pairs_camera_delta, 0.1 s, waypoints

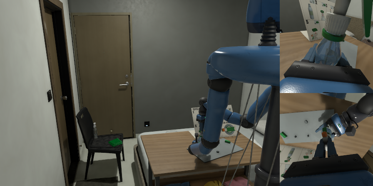R 492 284 1586, 3 96 27, -86 16 -49, 13. L 513 400 1647, 56 -6 83, 83 13 -55, 56. Base. Camera 1735, -2 -96 -27

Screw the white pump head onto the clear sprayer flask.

R: position x=+0 y=+0 z=+0 rotation rx=+1.2 ry=+47.3 rz=+13.5 grip=-5 | L: position x=-2 y=+0 z=+1 rotation rx=+0.0 ry=-5.8 rz=-1.3 grip=-8 | base forward=+0 left=+0 turn_left=+0.0
